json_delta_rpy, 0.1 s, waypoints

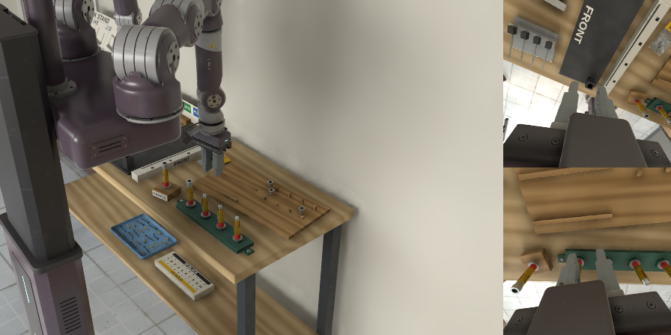R 351 52 869, 2 4 -100, 26 -96 -3, 27. L 320 421 982, 0 0 -100, 34 -94 0, 27. Base. Camera -435 -1180 1749, 51 69 -52, 80 -60 0

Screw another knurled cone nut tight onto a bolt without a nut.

{"right": {"position": {"x": 22.1, "y": 2.7, "z": -26.1}, "rotation": {"roll": 0.5, "pitch": 1.2, "yaw": 7.0}}, "left": {"position": {"x": 0.0, "y": -0.5, "z": -0.2}, "rotation": {"roll": 0.1, "pitch": -0.1, "yaw": 0.0}}, "base": {"forward": 0.6, "left": -0.4, "turn_left": 0.0}}
